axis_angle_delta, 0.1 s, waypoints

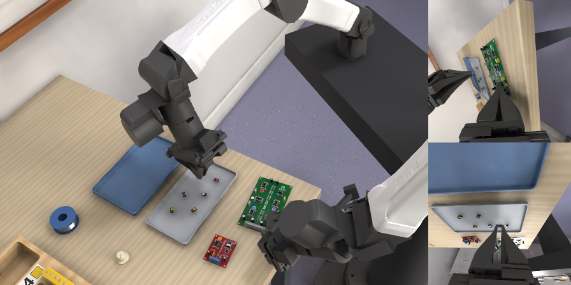R 512 -148 36, -17 38 -91, -91 -41 0, 9. L 424 -5 16, 41 -69 -59, -22 55 -80, 0. Camera 636 405 771, -19 -63 -76, -92 39 -10

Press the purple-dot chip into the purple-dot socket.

right position: -3.5 3.8 1.1; rotation: -0.01 0.05 1.00 6.2; gripper: 0.0
left position: 0.1 -0.1 0.0; rotation: 0.97 0.02 0.24 0.9
